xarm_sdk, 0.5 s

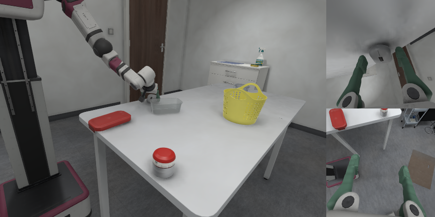R 551 -240 982, 26 62 -74, 85 -50 -13, 100. L 299 546 784, -41 53 -74, -79 -61 1, 73. Camera 1003 -80 1082, -65 67 -36, 70 71 7
right.set_servo_cartesian([550.5, -240.3, 982.0, -170.2, -41.6, 52.9])
right.set_gripper_position(850)
left.set_servo_cartesian([299.4, 546.3, 783.7, 179.4, 42.1, -52.7])
left.set_gripper_position(620)

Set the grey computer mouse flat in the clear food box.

right.set_servo_cartesian([550.4, -240.7, 981.8, -170.1, -41.6, 52.9])
left.set_servo_cartesian([297.8, 548.2, 775.5, 179.8, 42.0, -52.6])
left.set_gripper_position(280)
